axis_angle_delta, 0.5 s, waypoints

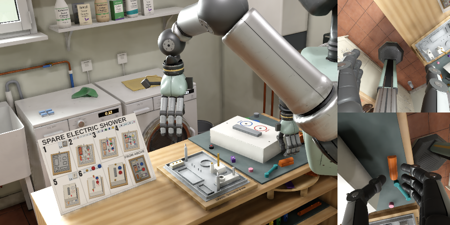R 131 -545 81, -2 4 -100, -56 83 4, 31, tips 0 -25 145, 23 23 147, 0 23 147, -23 23 147. L 483 -28 438, 0 0 -100, 0 -100 0, 126, tips 0 76 145, 23 -74 147, 0 -74 147, -23 -74 147. Base. Camera 232 1002 903, 24 -89 -38, -97 -23 -6

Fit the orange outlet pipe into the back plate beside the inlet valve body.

right position: -0.1 0.0 -4.0; rotation: -0.34 0.14 0.93 1.3; gripper: 3.0; thumb: 0.0 0.0 0.0; index: 0.0 0.0 0.0; middle: 0.0 -0.1 0.0; ring: 0.0 -0.1 0.0
left position: 0.1 0.0 0.1; rotation: -0.72 -0.68 0.12 0.1
base: 0.0 0.0 0.0
